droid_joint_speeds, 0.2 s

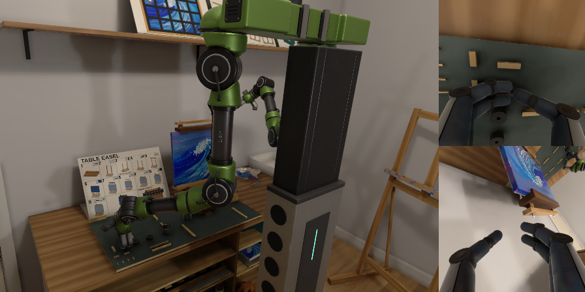R joints 25 27 108 25 -91 -123, 653 -314 486, 42 69 -58, -68 67 31, 30, tips 0 -25 146, 12 23 146, -12 23 146. L joints 41 -9 83 45 -44 114, 408 415 19, 14 0 -99, 99 0 14, 3, tips 0 11 130, 12 -8 130, -12 -9 130. Torso joints 754. Base. Camera -619 762 773, 75 -59 -29, -61 -79 6

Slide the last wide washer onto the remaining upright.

[0.00, 0.00, 0.00, 0.00, 0.00, 0.00, 0.76, 0.000, 0.000, 0.000, 0.000, 0.000, 0.000, 0.000, 0.000, 0.000, 0.00, -0.05, 0.21, -0.11, -0.11, 0.16, 1.00, 0.000, 0.000, 0.000, 0.000, 0.000, 0.000, 0.000, 0.000, 0.000, 0.000, 0.000, 0.000, 0.00]
